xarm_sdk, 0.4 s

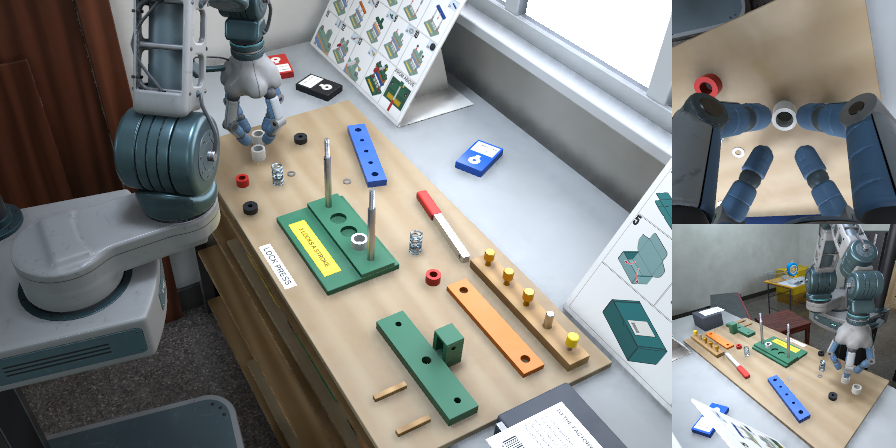R 391 337 75, 0 -1 -100, 83 56 -1, 37, tips 0 -28 157, 28 0 157, 0 28 157, -28 0 157. Base. Camera 217 -793 826, 21 72 -66, 96 -29 -2
arm.set_servo_cartesian([391.1, 337.4, 75.0, -179.4, 0.4, 124.0])
arm.set_gripper_position(195)
arm.move_thumb(0.0, -27.9, 157.3)
arm.move_index(27.9, 0.0, 157.5)
arm.move_middle(0.0, 27.8, 157.5)
arm.move_ring(-27.8, 0.0, 157.4)
base.move(0.0, 0.0, 0.0)

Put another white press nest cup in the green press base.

arm.set_servo_cartesian([390.9, 337.7, 65.3, -179.9, 0.1, 124.0])
arm.set_gripper_position(194)
arm.move_thumb(0.0, -27.8, 157.3)
arm.move_index(27.8, 0.0, 157.5)
arm.move_middle(0.0, 27.7, 157.5)
arm.move_ring(-27.6, 0.0, 157.5)
